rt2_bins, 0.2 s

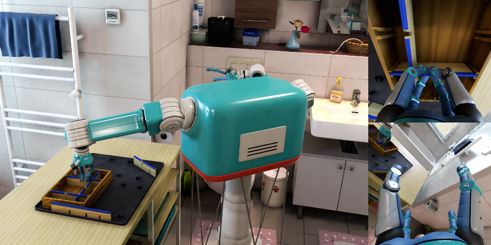R 441 -120 1200, 59 75 -30, 79 -61 1, 126, tips 0 -73 123, 72 0 123, 0 72 123, -72 0 123. L 416 514 856, 2 -1 -100, -14 99 -2, 5, tips 0 8 124, 9 0 123, 0 -10 123, -11 0 124. Base. Camera -1138 797 1754, 83 -41 -38, -43 -90 1

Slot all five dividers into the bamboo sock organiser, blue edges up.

0 128 128 128 128 128 128 0 128 128 128 128 128 128 128 128 128 128 128 128 129 128 128 128 128 128 236 128 131 128 130 128 128 128 126 128 125 128 129 128 128 128
